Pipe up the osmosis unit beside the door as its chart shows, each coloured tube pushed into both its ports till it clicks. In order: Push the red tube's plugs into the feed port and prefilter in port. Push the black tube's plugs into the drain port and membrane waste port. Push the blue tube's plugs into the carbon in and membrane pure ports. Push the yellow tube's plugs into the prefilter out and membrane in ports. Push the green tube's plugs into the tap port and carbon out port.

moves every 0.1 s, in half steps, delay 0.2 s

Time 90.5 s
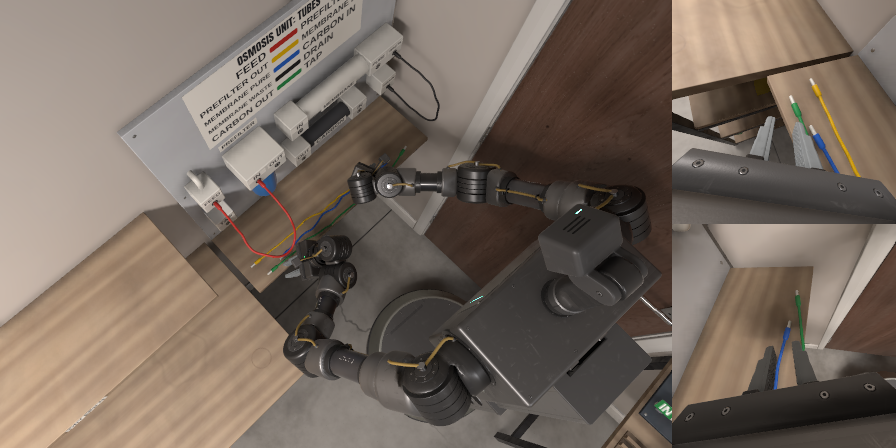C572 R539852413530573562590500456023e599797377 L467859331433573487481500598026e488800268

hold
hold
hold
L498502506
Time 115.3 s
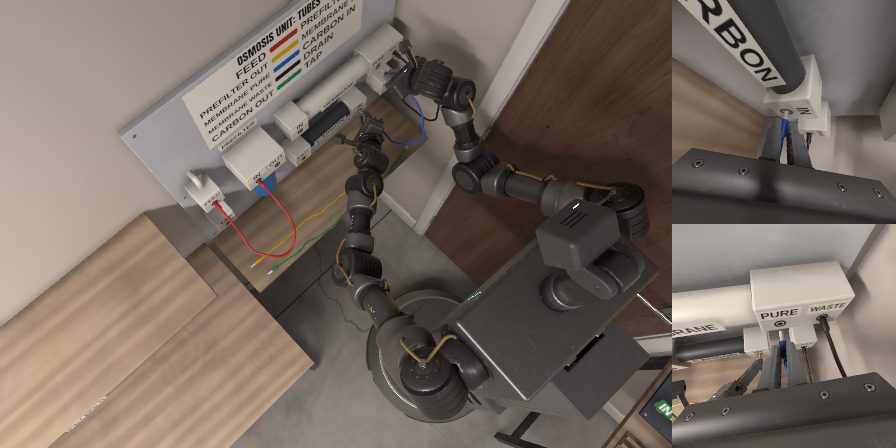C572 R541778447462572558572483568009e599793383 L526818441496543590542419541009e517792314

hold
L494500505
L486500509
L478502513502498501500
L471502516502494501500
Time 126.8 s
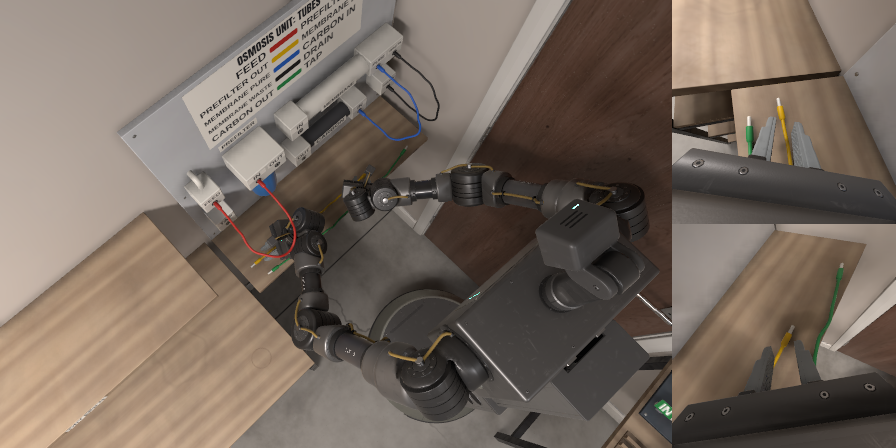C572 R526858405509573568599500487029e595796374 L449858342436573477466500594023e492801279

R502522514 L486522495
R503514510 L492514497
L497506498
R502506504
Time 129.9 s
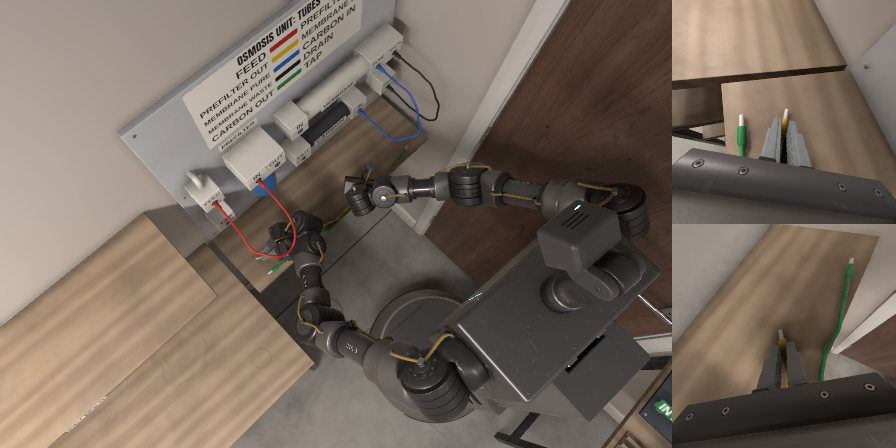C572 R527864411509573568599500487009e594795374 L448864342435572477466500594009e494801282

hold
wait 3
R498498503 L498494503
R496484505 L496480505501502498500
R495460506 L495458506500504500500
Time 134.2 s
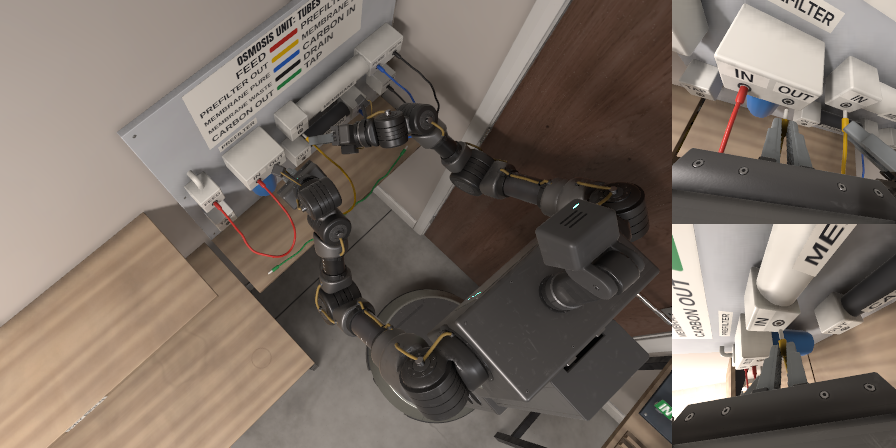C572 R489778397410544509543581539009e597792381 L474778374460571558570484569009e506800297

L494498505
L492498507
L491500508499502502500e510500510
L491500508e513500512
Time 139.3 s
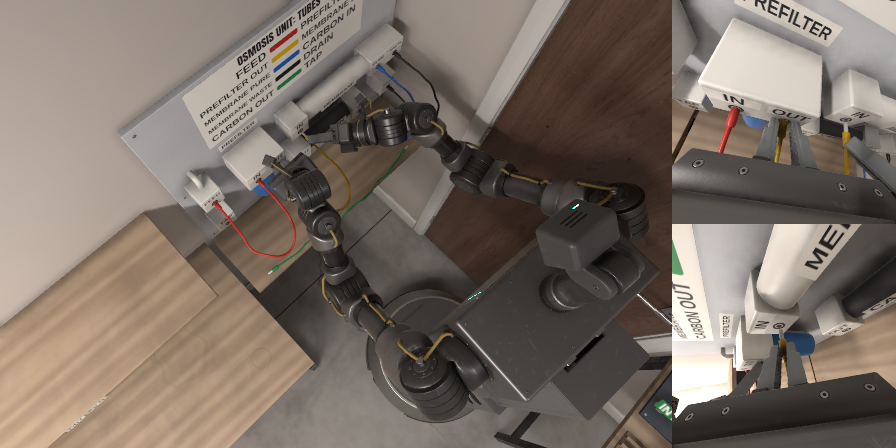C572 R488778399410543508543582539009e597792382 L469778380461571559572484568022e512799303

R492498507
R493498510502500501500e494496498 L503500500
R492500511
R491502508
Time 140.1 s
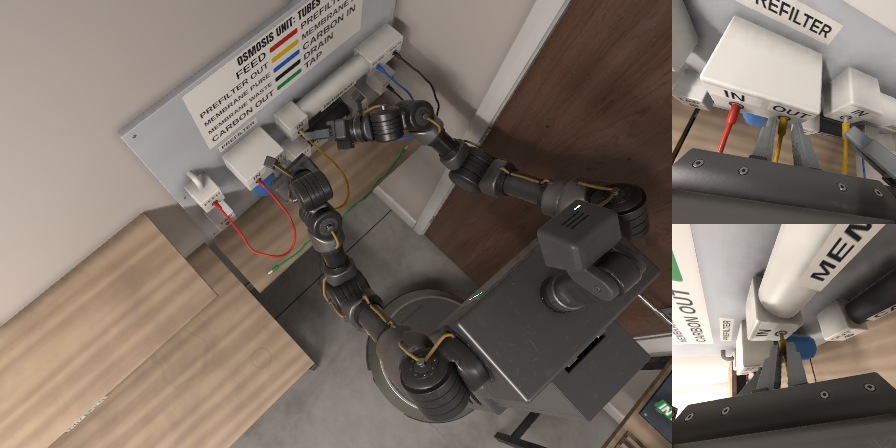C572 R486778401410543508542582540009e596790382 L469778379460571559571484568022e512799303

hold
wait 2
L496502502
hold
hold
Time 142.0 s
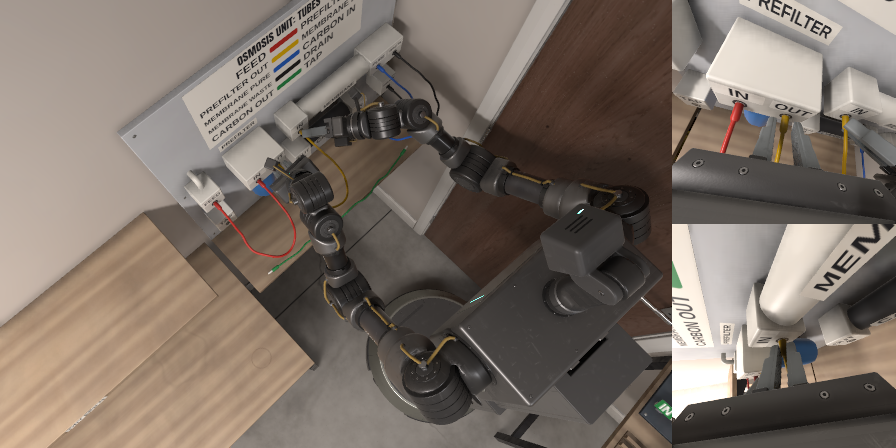C572 R484778403410542508542582540009e595789384 L470777378460570559571484568022e512799303

hold
hold
hold
R488506523499506502500
R493504512499504502500
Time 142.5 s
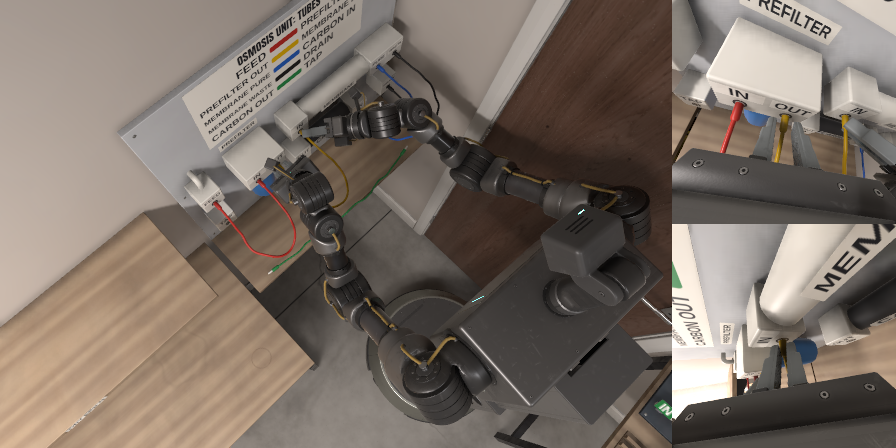C572 R484778403410543508542582540009e595788384 L470777378460570559572484568022e512799303

R498502503500502500500
R500502497500500500513
R501502496
hold
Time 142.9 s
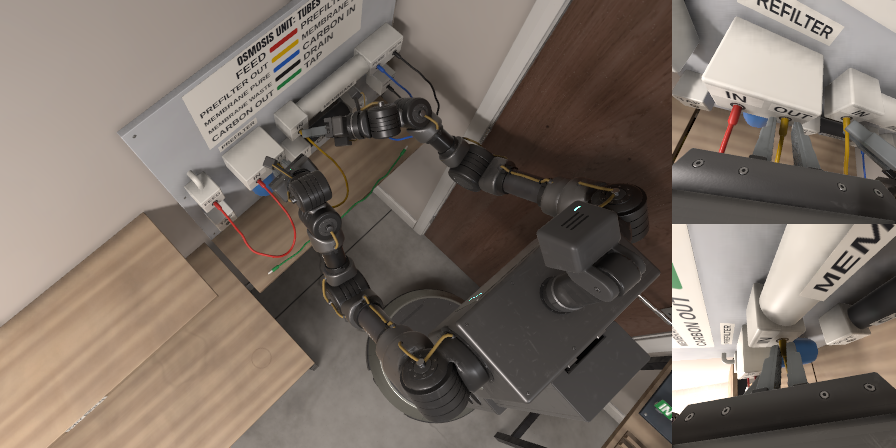C572 R484778403410542507542582539009e595789384 L469778379460571559571484568022e512799303

hold
R501498498501500498504 L500498500500500500504
R506496499 L500496500
R514492498 L502492497
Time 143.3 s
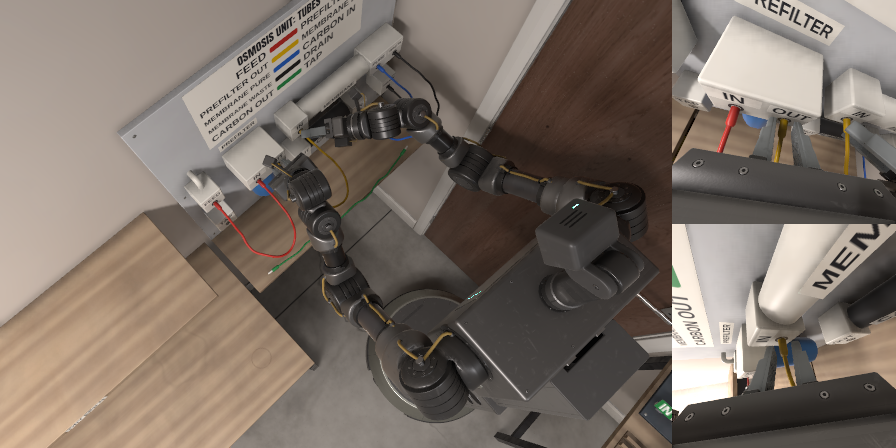C572 R484778402410542507542582539022e595789383 L469778380461571558571484568022e512799303

R528490499 L503484492
R540488500500502500500 L507478488
R548496503500506500500 L515480476504498498500
R551508508500512500495 L526486462508494496500
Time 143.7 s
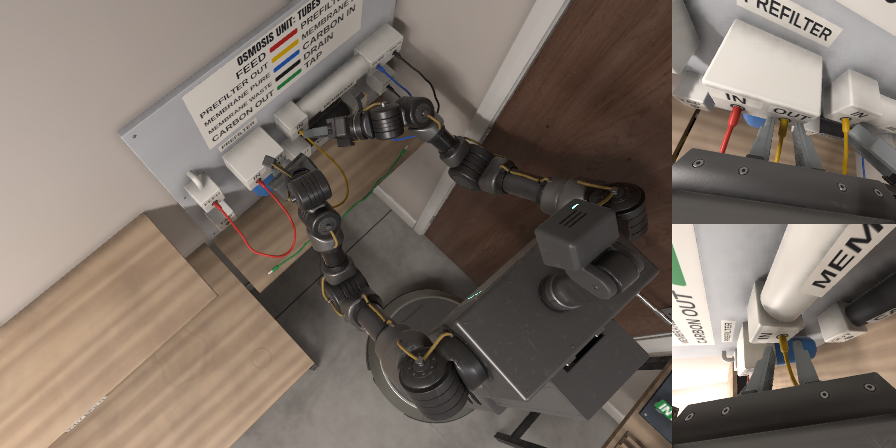C572 R487777402410543508542582540026e596790384 L469777379461571558571484568026e512799303

R548530516500518497500e533540482 L536496445512490494497
R542548521498524496492 L546506432515486494500
R535564526499528494500 L553518422516484495500
R534570528499530494500 L555526419516482495500
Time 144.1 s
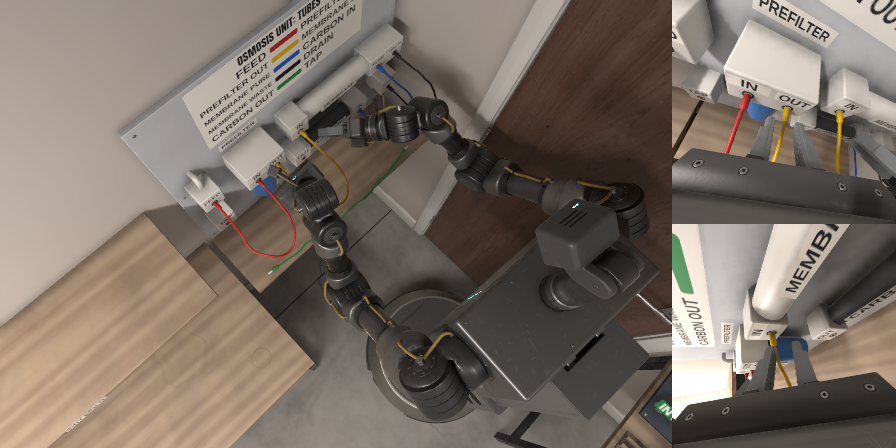C572 R496779403411543514545581536021e602795383 L473774372460569560569479570026e513802301

R532568524502530491500 L549538424514482495500
R528562519503526490500 L539552431511480496500
R523554510505522484500 L525570439504478498500
R518548503506518482500 L513584445498478499500
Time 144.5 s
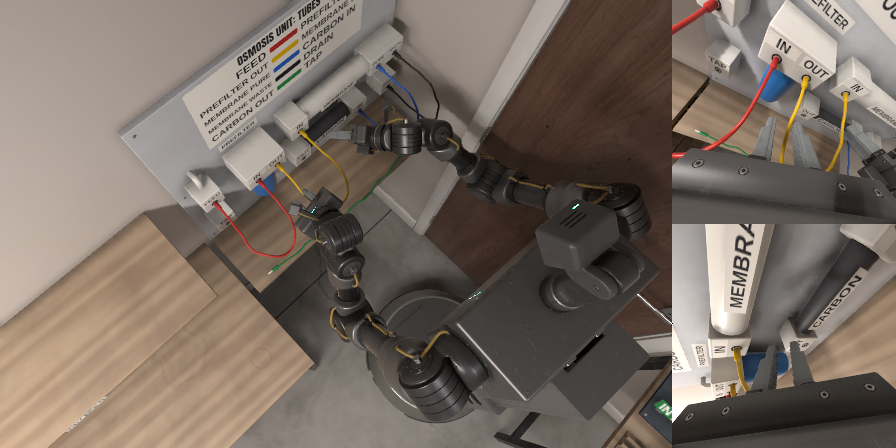C572 R503792409418547531555579526018e612804379 L484779357455563563559469574023e515812285

R516542499506516479500 L506594452494478501500
R517542498507514478500 L503598452493478500500
R515538496505512476500 L503598455493478500500
R515540496505512476500 L503598455494478498500
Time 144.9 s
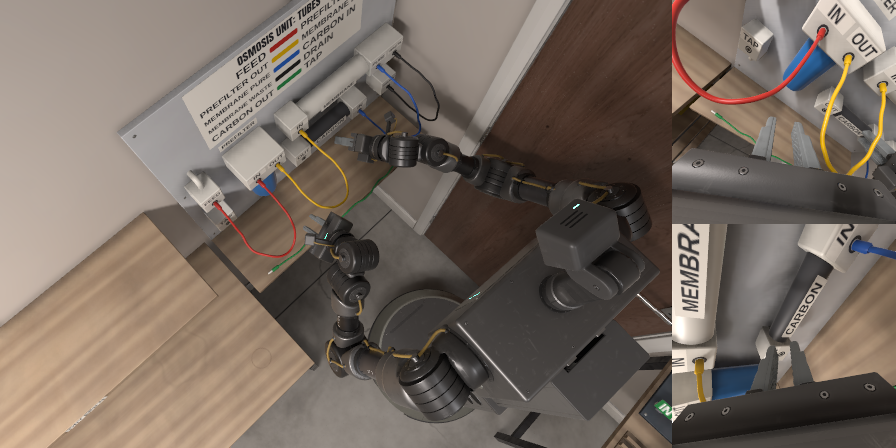C572 R507802410429555543567571520018e617804383 L487794345446563555547468582023e511817263

R515538496504514478500 L503598455494478498500
R517540498505514476500 L503598455492478497500
R515540496504512475500 L503598455491476498500
R516540495501512476500 L503598455491476498500
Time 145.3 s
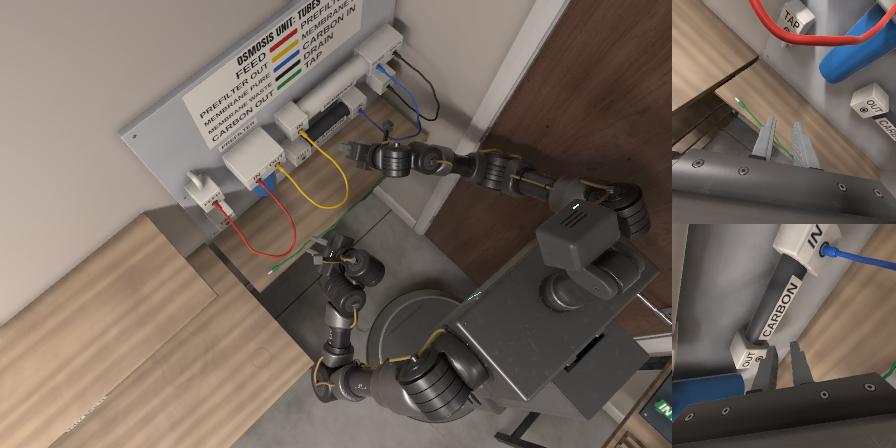C572 R511810409442564551579559516018e615800386 L488814336438565544534472590023e503814249

R518542496501514476500 L501592458492478497500
R518544499502514477500 L497586463492480497500
R523552502504516475500 L490574473490484497500
R527560508505518474500 L482558484488490499500
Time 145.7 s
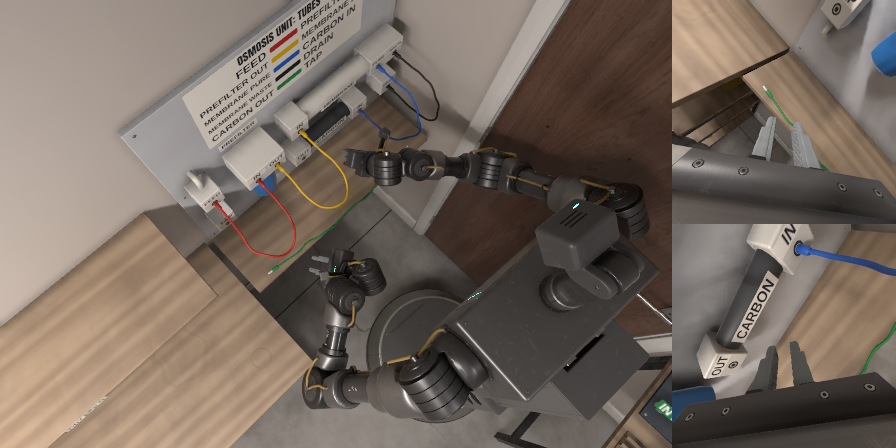C572 R514818408459571557589544509018e611798386 L488833327433567530519477595023e498811245

R533568512506520472500 L473538500487496498500
R538574516504522471500 L466524509484500498500
R541578518504524471500 L464516515484504498500
R540576520504524471500 L462514517484504498500
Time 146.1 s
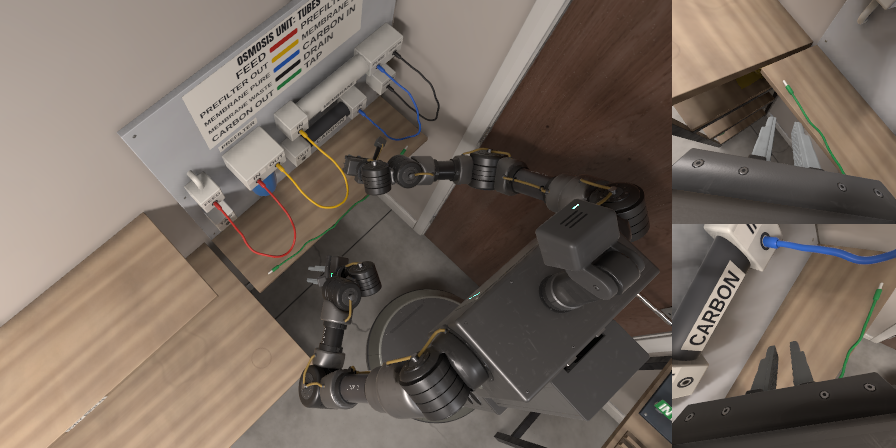C572 R519830410479575563596527499018e607796385 L485845324431570519512484598023e497810246

R535568516503522472500 L466512515486504499500
R529558514502518477500 L470510513487504500500
R521542508502512484500 L478506509492502501500
R514524505500508490500 L486502505496502499500
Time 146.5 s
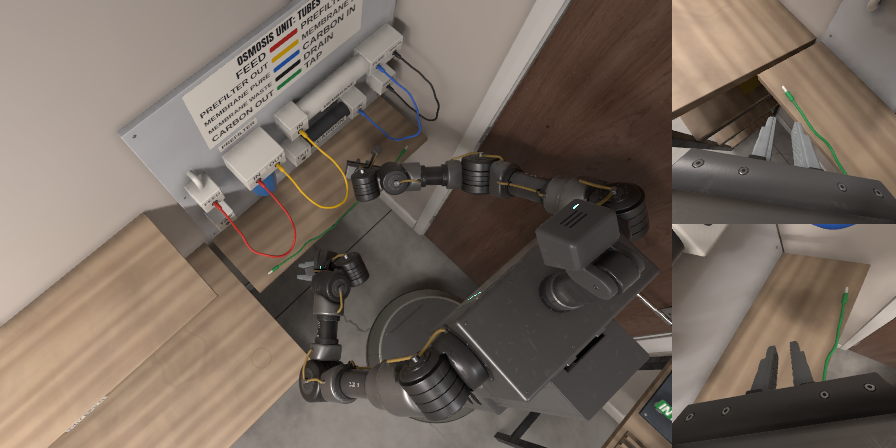C572 R527845414505574567598508484018e601795382 L478849327432573513514495599023e497810250

R509510502 L496500502
hold
hold
hold
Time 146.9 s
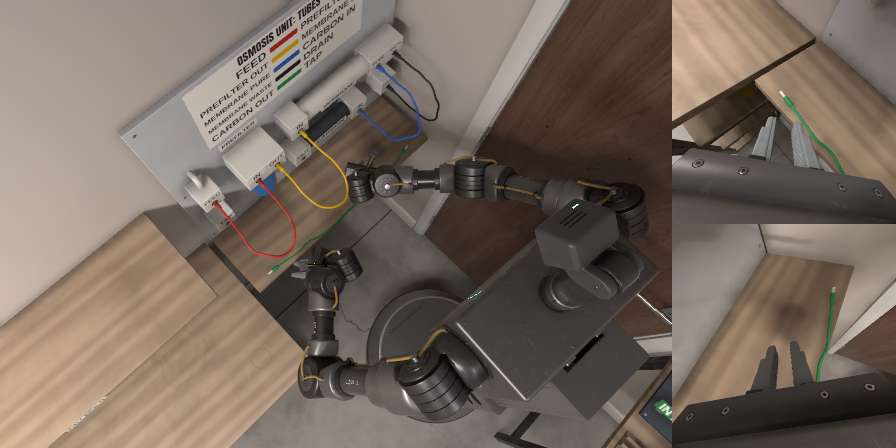C572 R530851415516573566597500477018e597795379 L474850328433573511515499599023e496810252

hold
hold
R500500500
L503498500
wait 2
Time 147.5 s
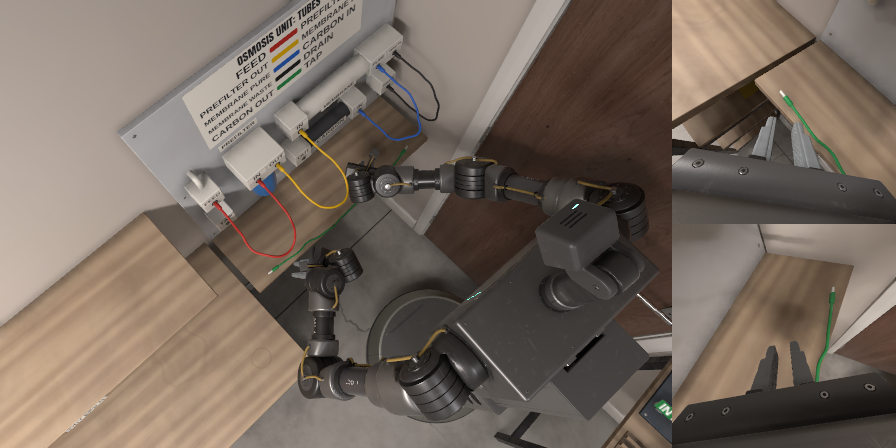C572 R530851415516573566597500477018e598795379 L474850328433573511515499599023e496810252

hold
R504502505500502500500 L499502502499496502500
R513504512500506500500 L495504504499492502500
R526508525500512500500 L490506507500486500500
R537514535500518500500 L487508510500480500500
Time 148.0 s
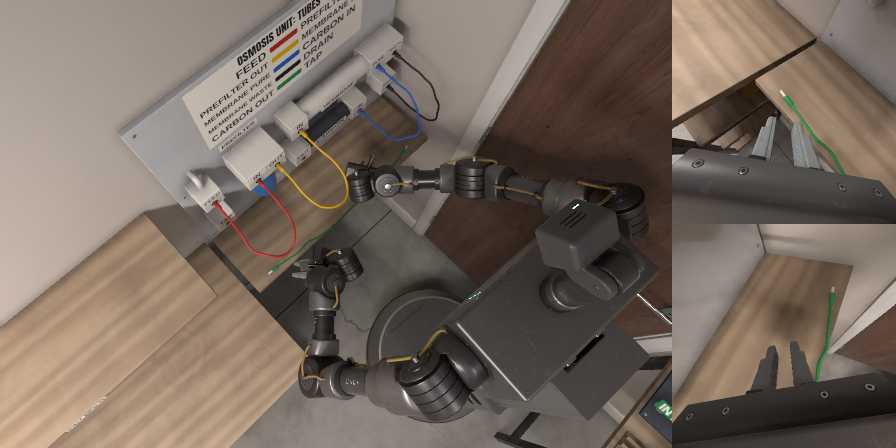C572 R531852416516573566597500477018e598795379 L474850328432573510514499599023e496810252

R548518546500522500500 L482510514500474500500
R555518553500526500500 L480512517500470500500
R560518557500528500500 L477512518500468500500
R560518557500528500500 L478514519500468500500
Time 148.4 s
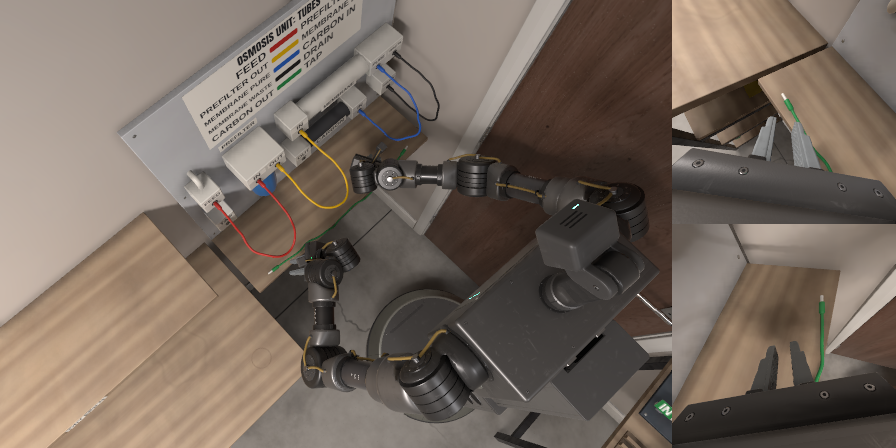C572 R539854423524573564593500464018e600795380 L471852330431573499499500600023e498810258

R555518551500524500500 L481512516500472500500
R545514541500520500500 L483510512500476500500
R531510528500514500500 L488506509500482500500
R518506519500510500500 L492504504500488500500
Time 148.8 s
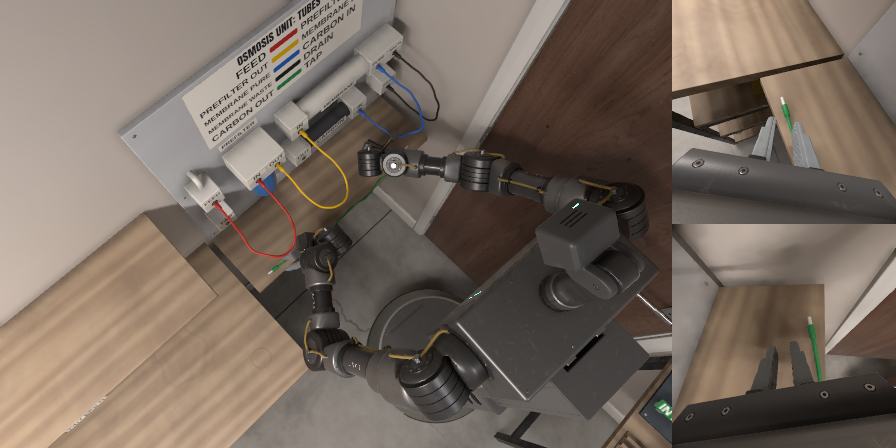C572 R550858434535573558585500448018e602795383 L467854334433573485478500598023e499809268

R508502509 L498502503
L499500502
hold
hold
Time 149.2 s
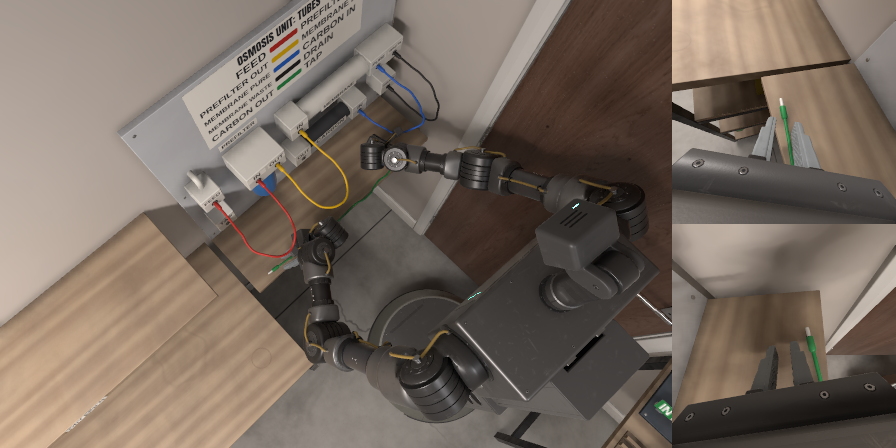C572 R553859437539573556582500443018e602794384 L466855335435573480471500596023e499808272

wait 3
R508500493500500500497 L492506497
R516500482 L484514495
R526502472502502501500 L473524492
R532504467 L469530492
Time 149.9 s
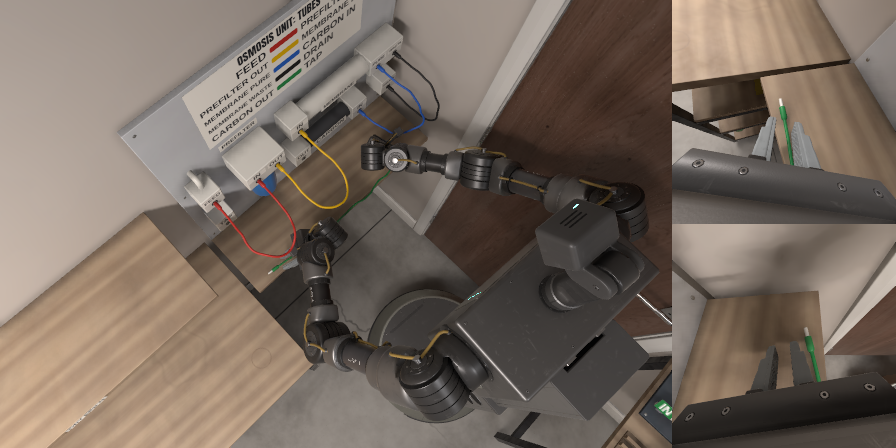C572 R554859436539573556582500443017e603794384 L464856335434573480471500596023e499808272

R530510477 L469532492
R524516488 L476530492
R516522502 L485522496
R510522507 L491516498
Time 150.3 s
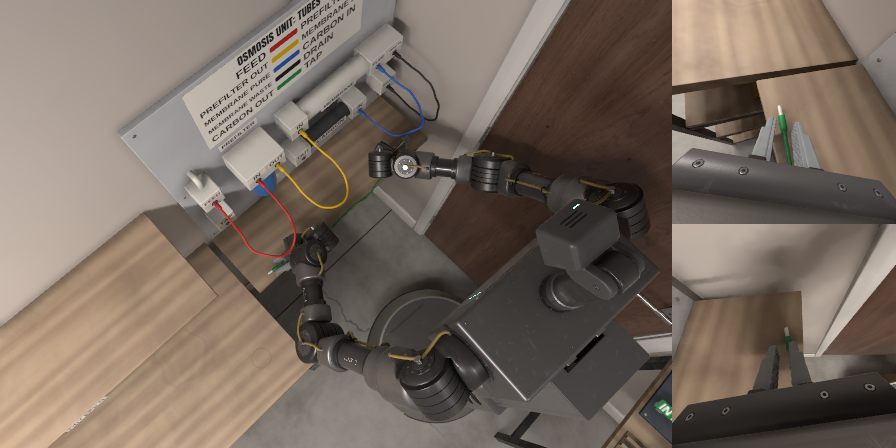C572 R560860431539573556582501442015e611799385 L459862333434573480471500596023e495805272

R507516508 L496508499
R504510505
R500506503
hold
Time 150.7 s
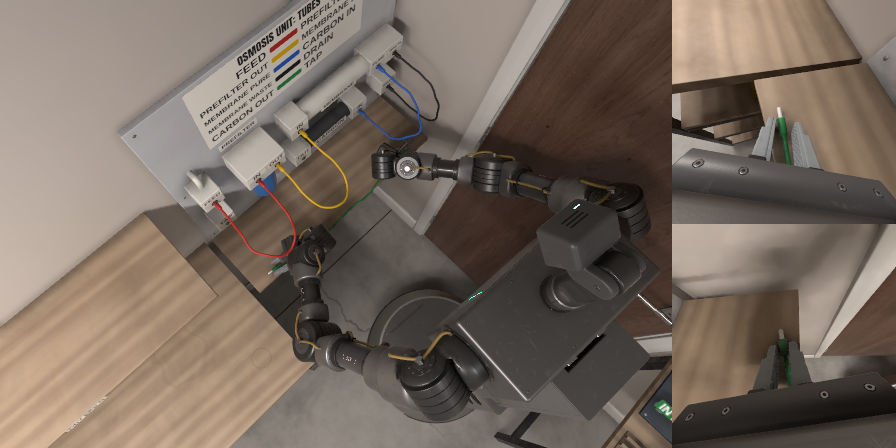C572 R562864432539573556582501442015e612800384 L457864333434573480471500596023e493804272

hold
R500504503500500500485 L498504499500500500477
hold
hold
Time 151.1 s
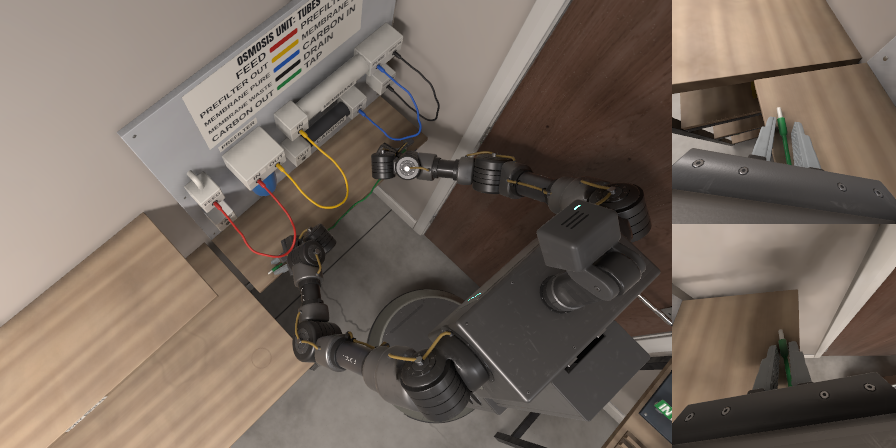C572 R562864432539573556582500442015e612800384 L457864333434573480471500596023e493804272

L496504502
hold
hold
hold
hold
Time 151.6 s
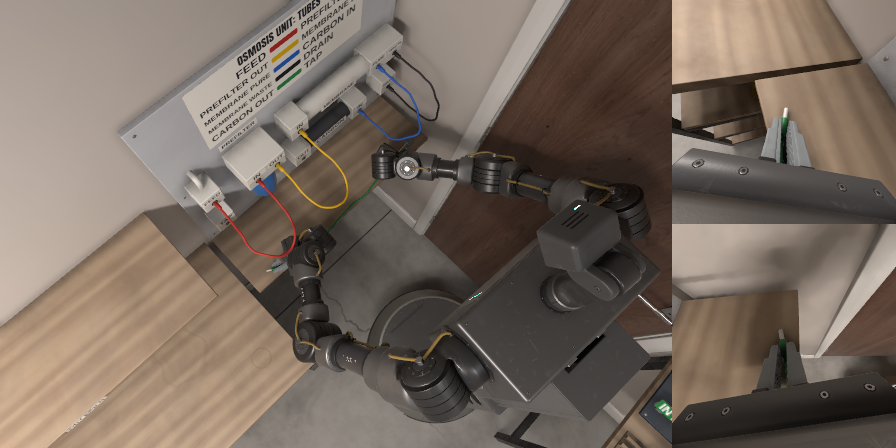C572 R562864432539573556582500442009e612800384 L457864333434573480471500596009e493804272

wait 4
R499500502500502500500 L502498504501502498500
R499494502500504500500 L508492506501504498500
R498482499500506500500 L516482509500508500500
R496468492500508500500 L527472510500512500500
R492462477502504501500 L532468511503516500500
R485460459503498502500 L530468507508516499500
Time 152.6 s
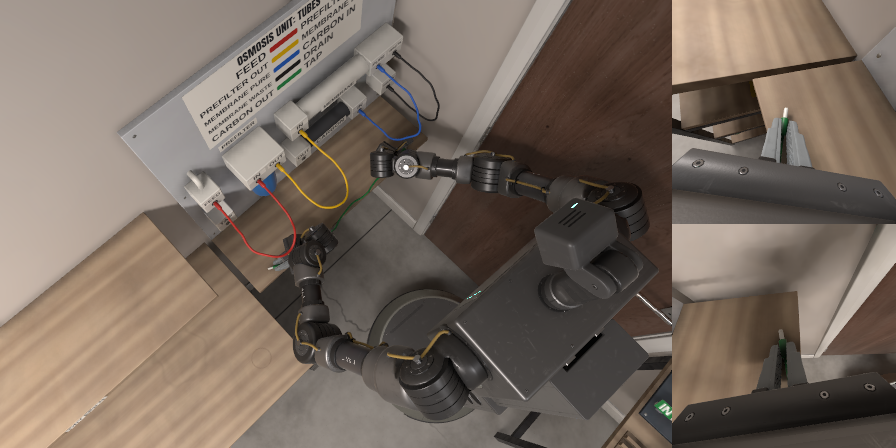C572 R561862432541573555580500440009e612800384 L459862334434573483475499597009e493805271

R480464440502488504500 L518478499511514498500
R472468424502480504500 L510488493514514495500
R467474411504474505500 L504498488516512495500
R463476405505470506500e510510493 L501502486518510493500
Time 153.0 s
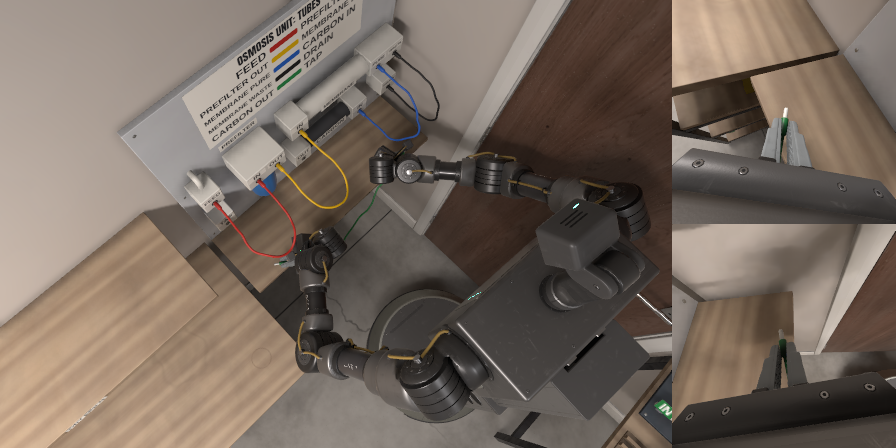C572 R558854423537573557582503443009e614801384 L464856335434575495485494599009e494807266

R463478403502468507500e505506494 L499504484519510492500
R464478401502466507500 L499504484519510492500
R462478400502466507500 L496502485520510493500
R462478400501468508500 L496502485519510492500
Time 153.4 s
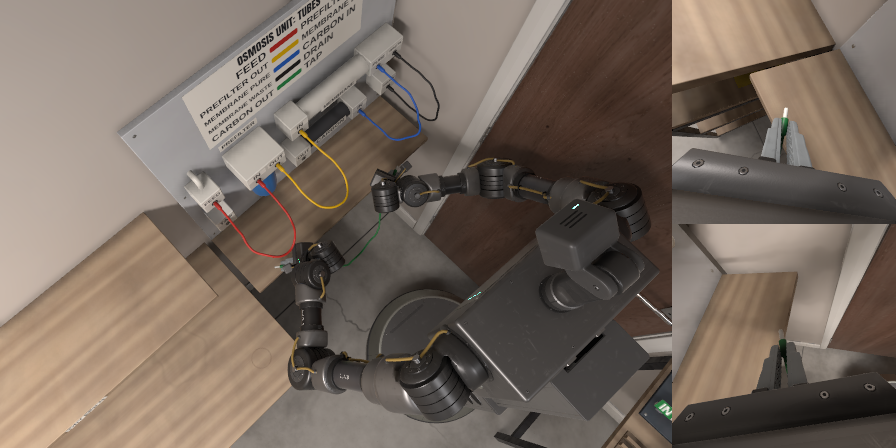C572 R551849404520573565592509462009e616804382 L465857332437578509492482598009e490805256

R461478401500468507500 L499504484517508490500
R462476400500468507500 L499504484517508490500
R462476400501466508500 L499502484519508492500
R462476400501466508500 L498502483517508490500
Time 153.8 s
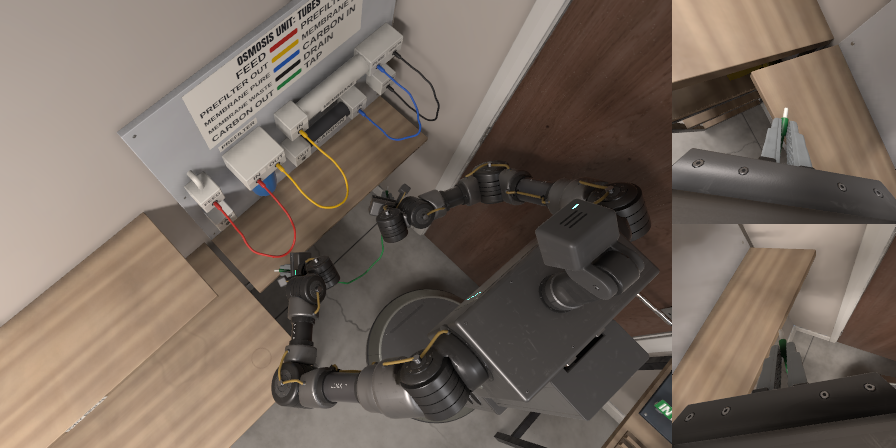C572 R543845384501573569598514484009e614804380 L464858329443579522497470595009e482798247

R461478401500466507500 L500504483518508489500
R461478401497468508500 L499504482518508489500
R461476399497468508500 L499502484517508490500
R461476399497466508500 L499502484516508489500
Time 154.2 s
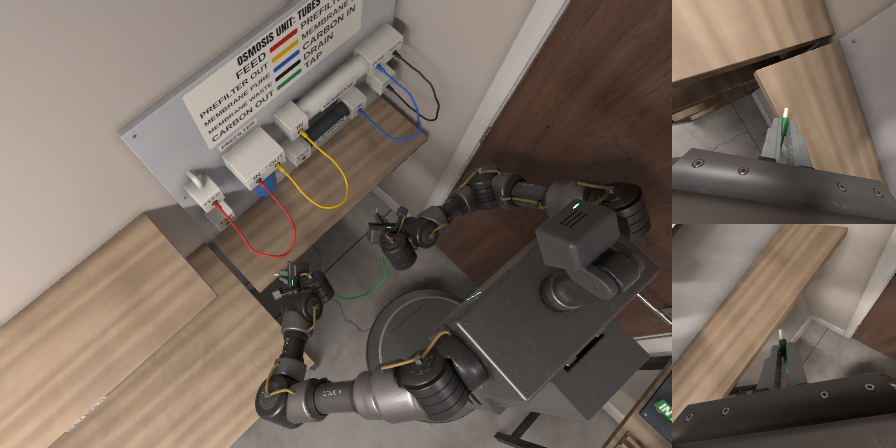C572 R536840364481572567598519507009e608804375 L464858326450579535499459591009e474789238

R462476400497466508500 L499502484516508489500
R463478403497466508500 L496502485517506488500
R460482413494466508500 L493498490518506489500
R457488431492466507500 L485492496522506491500
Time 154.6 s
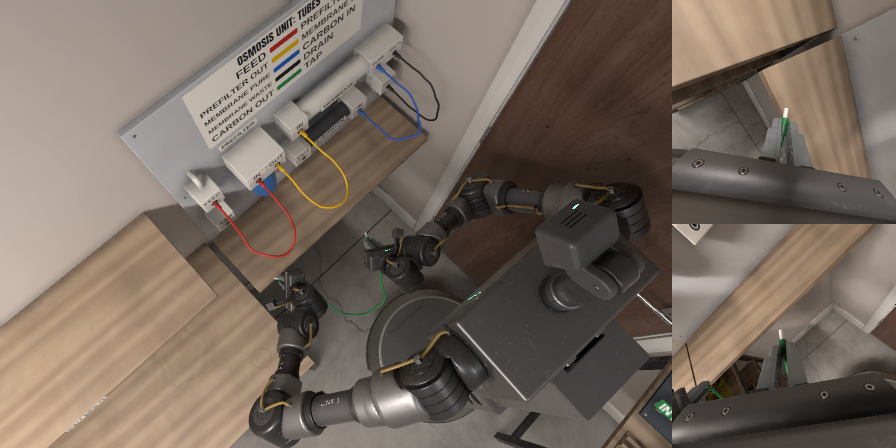C572 R528835343462571559592525529009e601803369 L464859323458578547500449586009e472783229

R453498460489466504500 L475484506525506496500
R448508486488466503500 L464474515530506497500
R445516514483464502500 L452462524534506498500
R442522531482464501500 L447456531536506499500
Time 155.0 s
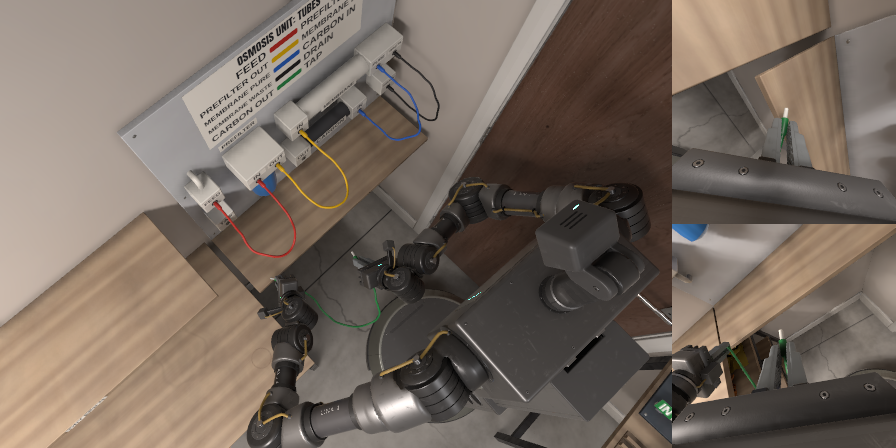C572 R519834331447572545582530548009e597802365 L460857322464571560501436577009e472780223

R441522546483466500500e544528501 L445454534538506499500
R446516552486472499500e534528488 L449452535538508499500
R455504564488478503500e522518494 L457452531538510499500
R464490575491486506500e512502511 L467452528537512497500
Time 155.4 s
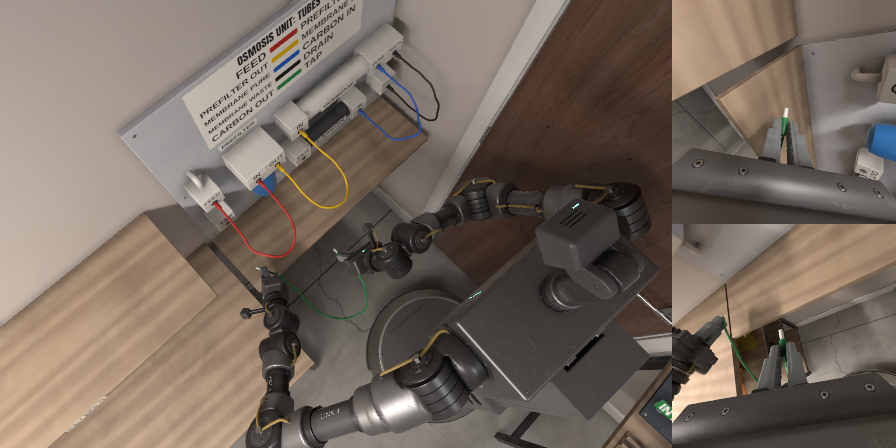C572 R507837337440576522569536563009e603805367 L449848329468555577503419558009e472778220

R471478588494496508500e509492524 L478452526535514496500
R477468598499504512500e508486536 L486450525534516495500
R481460603500508513500 L492450521533518492500
R484456602502510514500 L492448521533518492500
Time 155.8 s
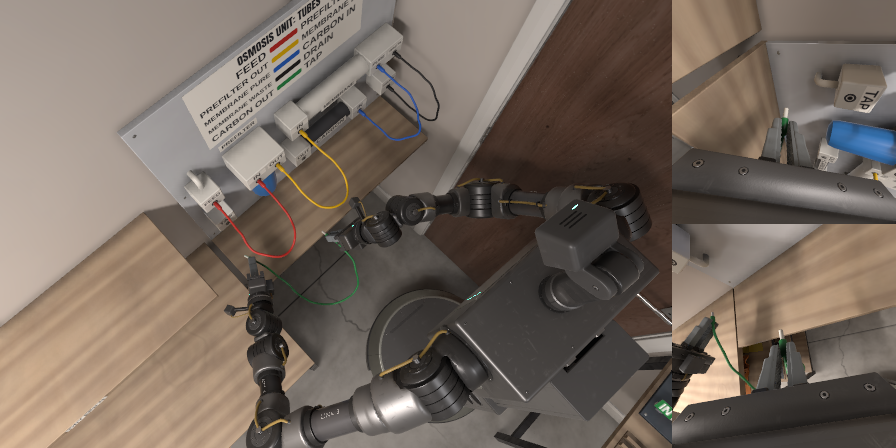C572 R500835352435575513562543565009e606807368 L443838334476534591505407536009e472779220

R484456602502510514500 L492450521533520492500
R485458601503510512500 L493450522532520491500
R483458600502508511500 L492452524530520490500
R482462594502508511500 L492456524527518490500
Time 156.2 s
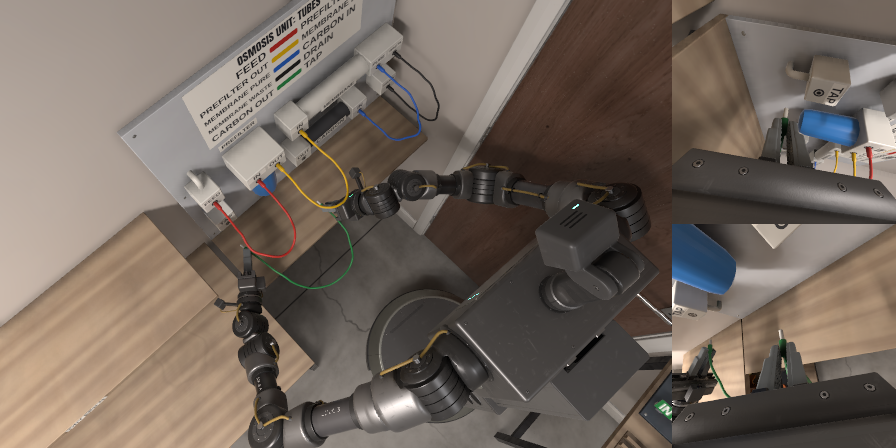C572 R496827372429568518562548562009e608803377 L441828338490513599503401513009e473781223

R481468583502506511500 L488464523524514491500
R479476569501506508500e493480520 L485472524518512493500
R477484550e487482510 L482482524511508496500
R481492533e485486504 L482490521
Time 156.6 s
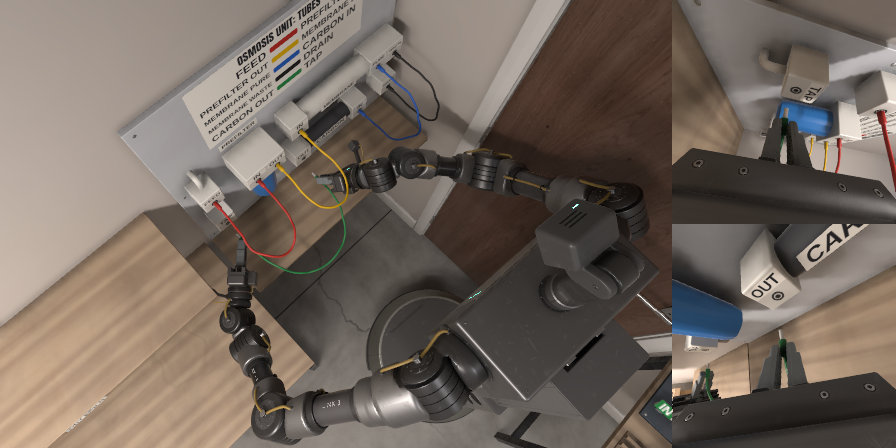C572 R492820390426563522562552560009e608798385 L439820343502495600497400495009e473785229

R486496519 L485496516501500498500
R492498511 L490498510
hold
hold
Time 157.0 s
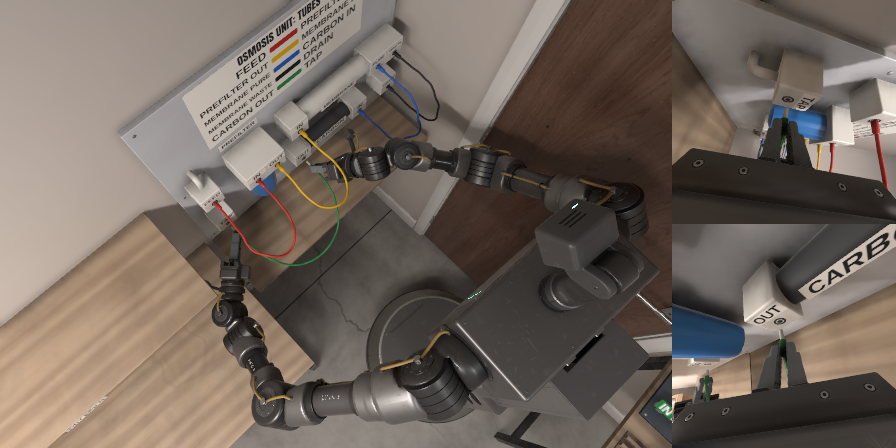C572 R488818397425562523562552559009e605795386 L436818347505492600495400492009e473787236

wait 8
R502500501
hold
hold
hold
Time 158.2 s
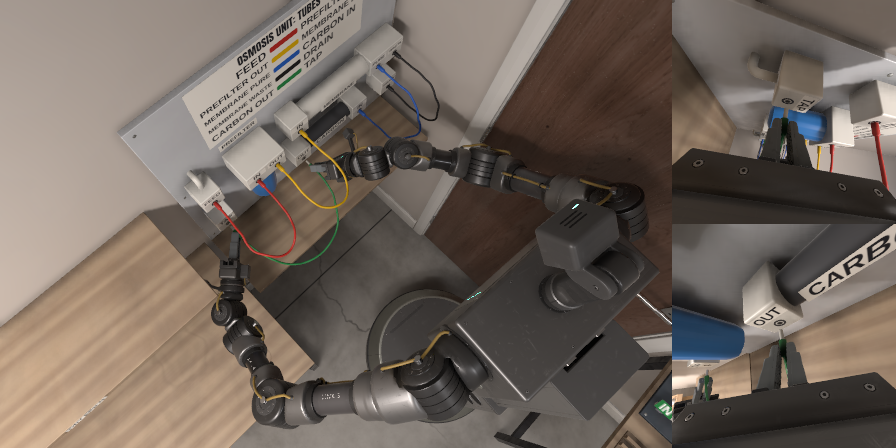C572 R488818397425562523562552559009e605794386 L435818347504492600495400492009e473787237

L499500502
L496500505
L496498509
L494498511
L493498510
L493500510
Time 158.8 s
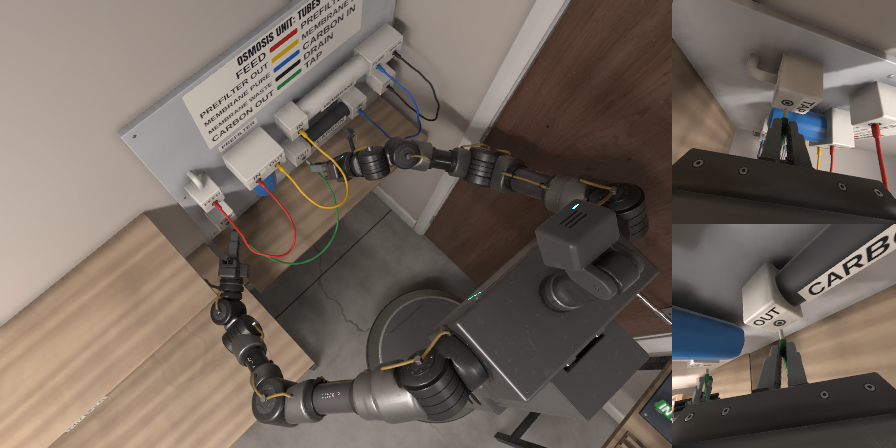C572 R489818397425562523562552559009e605794386 L435818348504492600495400492009e473787238

L493500510498500499500
L493500510
L492498507498500499500
L494500505
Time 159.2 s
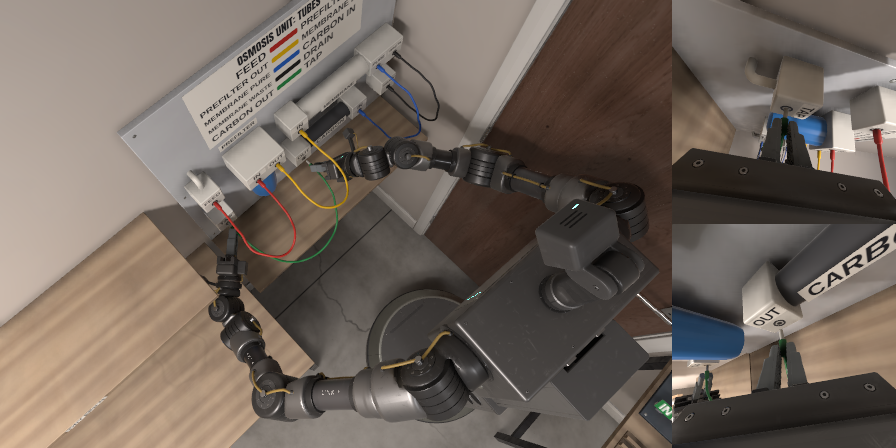C572 R489818397425562523562552559009e605794386 L433818350504492600495400492009e473787241

hold
hold
hold
L491500508
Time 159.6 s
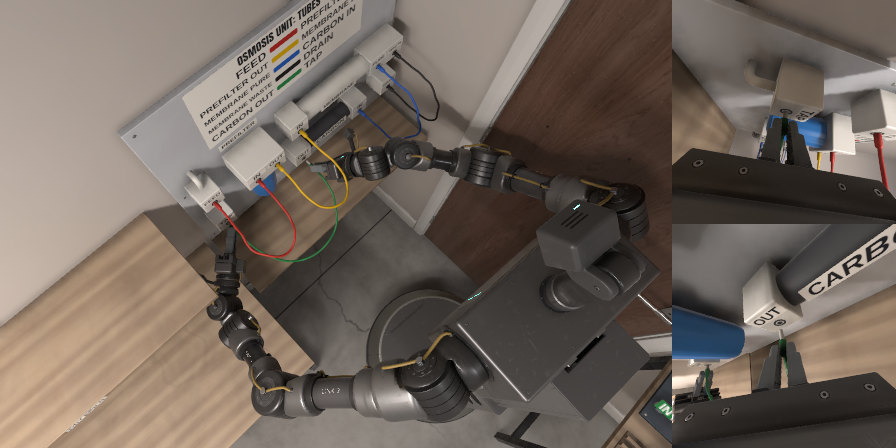C572 R489818397425562523562552559009e605794386 L433818351505493600494400493009e472787242

L483500512498496499500
L478500516498494499500
L475502516
L472502517500492500500
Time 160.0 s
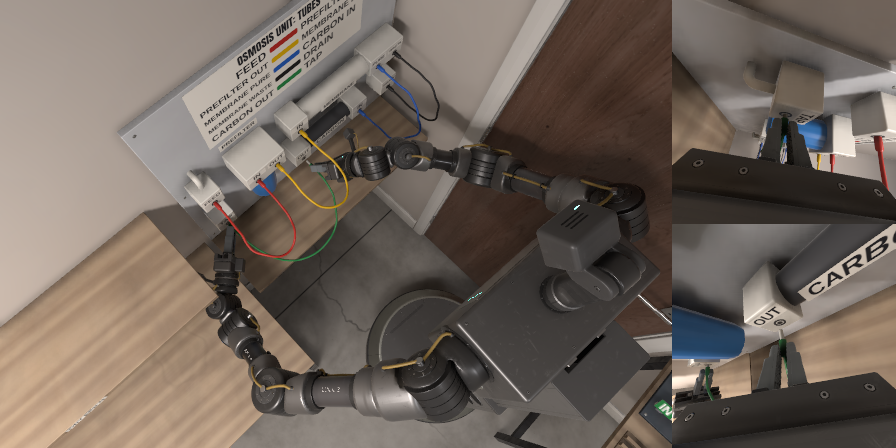C572 R489818397425562524562552559009e605794386 L432818352505493600494400493009e472787244

L470502517500490500500
L469502514
L469502514
hold
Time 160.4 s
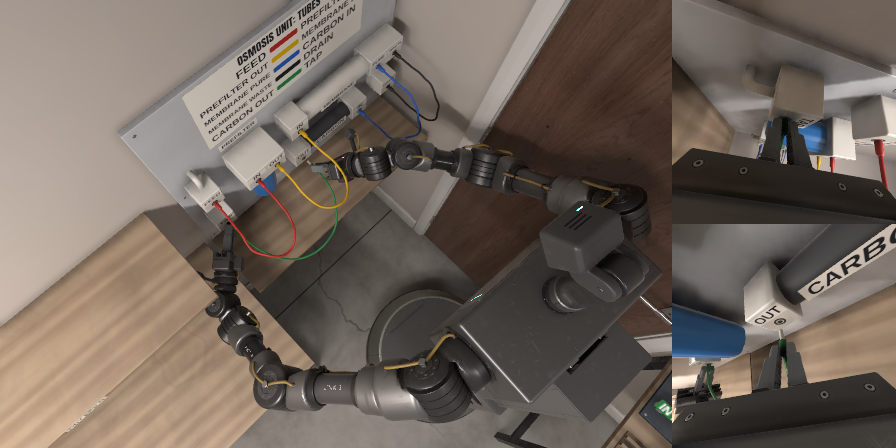C572 R489818397425562524562552559009e605794386 L431818353504493600494400493009e472787246

L468502516
L467502518
hold
L464502518
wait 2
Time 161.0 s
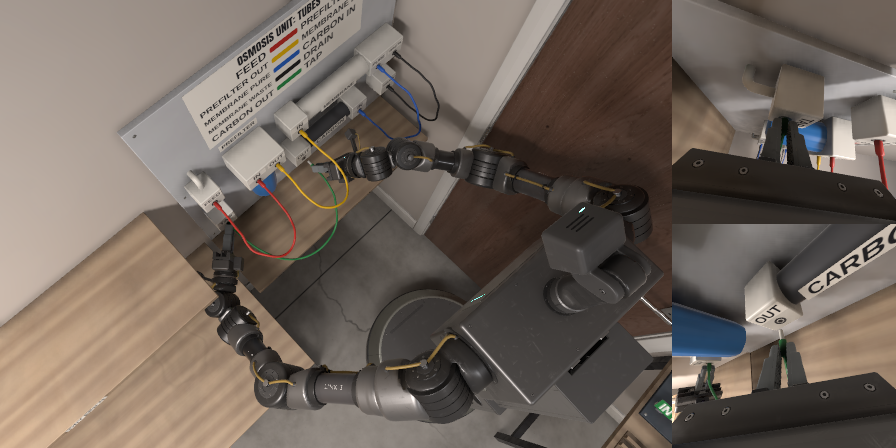C572 R490817396425562524561552559009e605794386 L431818353505493600494400493009e472787248

hold
R490508507 L478502513500492500500
R488508509 L486500509500494500500
R488506509 L495500506500496500500
